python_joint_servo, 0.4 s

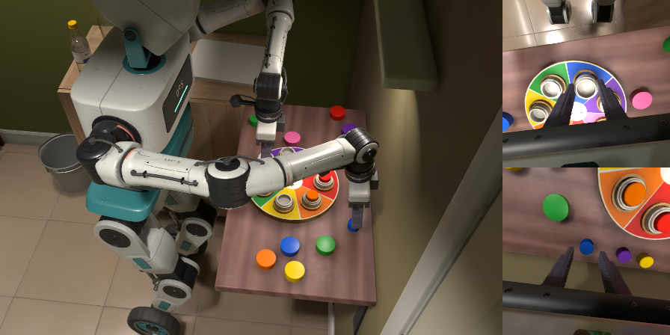R joints 102 12 -108 54 -76 79 -147, 628 -108 61, 13 2 -99, -11 99 0, 50. L joints 114 17 -107 109 110 -74 93, 366 25 64, 0 0 -100, -12 99 0, 45. Torso joints 356. Base. Camera 527 -854 1094, -14 62 -77, 97 22 0
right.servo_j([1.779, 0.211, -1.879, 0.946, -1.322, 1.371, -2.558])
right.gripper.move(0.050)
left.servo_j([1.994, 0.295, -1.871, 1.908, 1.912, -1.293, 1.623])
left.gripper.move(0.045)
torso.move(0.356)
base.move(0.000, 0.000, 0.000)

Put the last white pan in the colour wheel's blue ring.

right.servo_j([1.762, 0.208, -1.921, 0.957, -1.310, 1.321, -2.550])
left.servo_j([1.969, 0.286, -1.891, 1.911, 1.880, -1.268, 1.636])
left.gripper.move(0.037)
